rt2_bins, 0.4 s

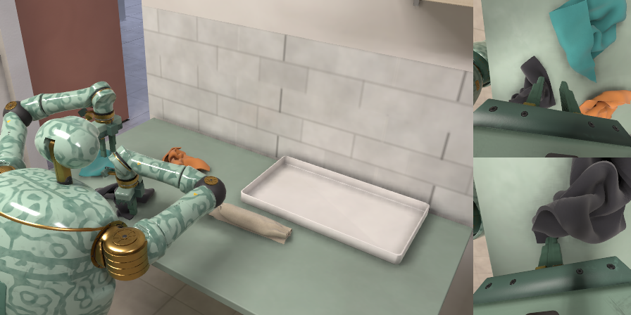R 438 38 20, 12 5 -99, 92 37 13, 0. L 528 234 138, 0 0 -100, 100 0 0, 32. Base. Camera -445 -943 972, 72 48 -50, 56 -83 2

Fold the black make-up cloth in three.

0 129 116 127 128 128 128 255 128 128 128 128 128 128 182 128 128 128
